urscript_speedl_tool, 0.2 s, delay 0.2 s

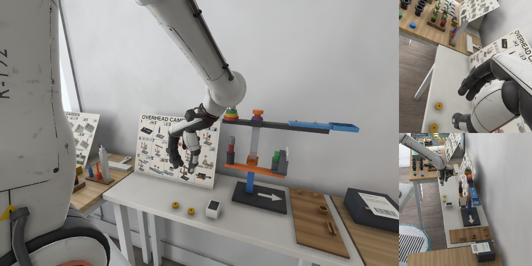R -49 290 535, 0 100 0, -74 0 67, 38, tips 21 37 177, 33 96 178, 9 97 178, -14 57 94, -30 55 85. Camera 481, 0 31 95, 100 -1 0

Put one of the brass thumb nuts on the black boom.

speedl(in_tool([0.019, 0.070, 0.223, 0.04, 0.01, -0.19]), a=5)
rq_move(184)
set_thumb([0.000, 0.000, 0.000])
set_index([0.000, 0.000, 0.000])
set_middle([0.000, 0.000, 0.000])
set_ring([0.000, 0.000, 0.000])
set_little([0.000, 0.000, 0.000])
